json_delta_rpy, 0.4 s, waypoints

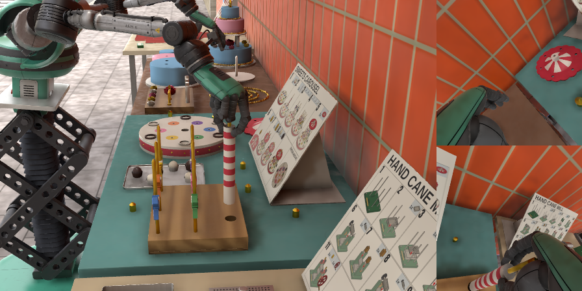R 545 -707 211, 1 0 -100, 81 -59 1, 17, tips 15 30 124, 24 62 125, 7 62 125, -10 40 59, -21 40 54. L 575 218 209, -1 1 -100, -98 20 1, 96, tips 15 12 123, 21 -106 124, 4 -106 125, -13 -107 122, -28 -104 102. Base. Camera 415 -1719 573, 10 93 -37, 99 -11 -1

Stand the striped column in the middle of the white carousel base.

{"right": {"position": {"x": -9.7, "y": 75.2, "z": 12.5}, "rotation": {"roll": 0.0, "pitch": 0.4, "yaw": 15.5}, "grip": 0.03, "thumb": {"thumb_x": 1.7, "thumb_y": 18.9, "thumb_z": -6.2}, "index": {"index_x": -1.4, "index_y": -9.1, "index_z": -3.0}, "middle": {"middle_x": -0.7, "middle_y": -9.4, "middle_z": -3.8}, "ring": {"ring_x": 0.0, "ring_y": 1.3, "ring_z": -2.5}, "little": {"little_x": -0.2, "little_y": 1.6, "little_z": -2.9}}, "left": {"position": {"x": -0.1, "y": 0.0, "z": 0.0}}, "base": {"forward": 0.1, "left": 0.0, "turn_left": 0.0}}
